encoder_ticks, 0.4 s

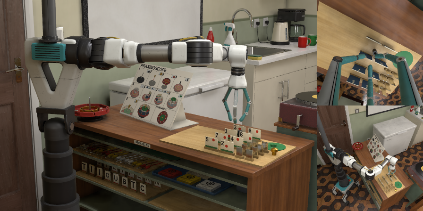R joints 69 101 -76 98 93 -81 117, 344 -703 928, 0 1 -100, -49 -87 -1, 36, tips 0 -25 200, 21 12 199, -21 12 199. Torso joints 364. Base. Camera -1827 -902 1543, 94 24 -25, 24 -97 0
2835,3194,1185,3165,3107,1124,3383,36,0,-25,200,21,12,199,-21,12,199,364,0,0,2048

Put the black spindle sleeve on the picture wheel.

2815,3182,1163,3118,3105,1164,3387,36,0,-24,199,21,12,199,-21,12,199,364,0,0,2048
